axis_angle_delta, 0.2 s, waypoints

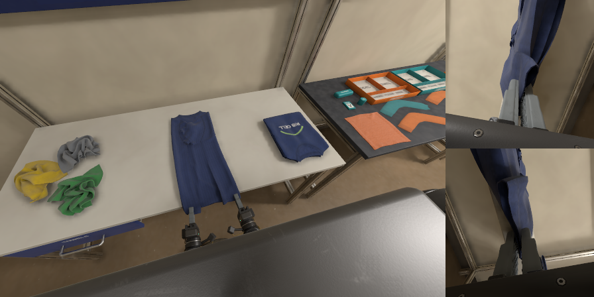R 364 -148 819, 99 10 -4, 4 1 100, 7. L 356 74 815, 100 -7 -4, -4 0 -100, 5. Base. Head -14 54. Camera 120 -18 1603, 57 -14 -81, -25 -97 0

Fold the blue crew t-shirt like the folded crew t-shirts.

right position: 0.0 0.0 0.0; rotation: 0.05 0.98 -0.17 0.1; gripper: 0.6
left position: 0.0 0.0 0.0; rotation: 0.45 0.89 0.05 0.2; gripper: 0.0
